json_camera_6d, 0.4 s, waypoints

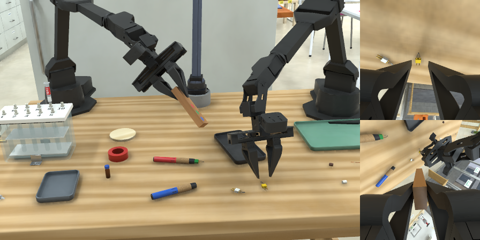R 4 -57 926, 59 77 -24, 71 -64 -29, 15. L 198 124 920, 11 99 2, 98 -12 16, 28. Camera 530, -3 -91 -41
{"right": {"position": [0.004, -0.057, 0.926], "rotation": [0.377, -0.005, 0.926, 0.711, -0.640, -0.293], "gripper": 0.015}, "left": {"position": [0.198, 0.124, 0.920], "rotation": [-0.159, -0.005, 0.987, 0.981, -0.115, 0.157], "gripper": 0.028}}

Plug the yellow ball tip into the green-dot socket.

{"right": {"position": [0.004, -0.057, 0.926], "rotation": [0.376, -0.007, 0.927, 0.709, -0.641, -0.293], "gripper": 0.005}, "left": {"position": [0.195, 0.142, 0.919], "rotation": [-0.165, -0.003, 0.986, 0.979, -0.119, 0.163], "gripper": 0.028}}
